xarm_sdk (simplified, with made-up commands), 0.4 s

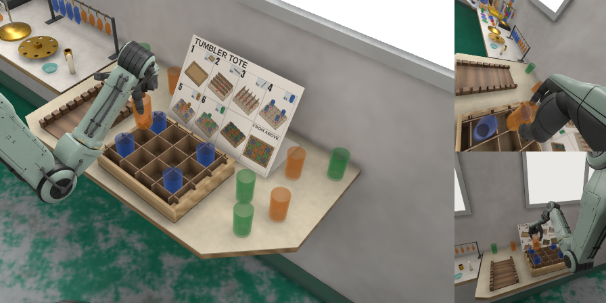R 546 56 229, 2 0 -100, 74 67 1, 31, tips 19 21 149, 19 89 149, 8 54 76, -13 51 67. Base. Camera -168 -810 1160, 55 43 -72, 64 -77 3
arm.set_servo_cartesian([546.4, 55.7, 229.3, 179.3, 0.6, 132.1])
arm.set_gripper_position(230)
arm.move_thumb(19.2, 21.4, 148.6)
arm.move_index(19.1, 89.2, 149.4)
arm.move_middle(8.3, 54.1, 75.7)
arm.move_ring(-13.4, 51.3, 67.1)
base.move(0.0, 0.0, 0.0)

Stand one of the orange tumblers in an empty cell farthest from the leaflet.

arm.set_servo_cartesian([483.1, 11.3, 197.1, 180.0, 0.0, 133.3])
arm.set_gripper_position(115)
arm.move_thumb(19.6, 33.4, 146.3)
arm.move_index(20.7, 76.9, 147.6)
arm.move_middle(8.3, 54.1, 75.6)
arm.move_ring(-13.3, 51.4, 67.0)
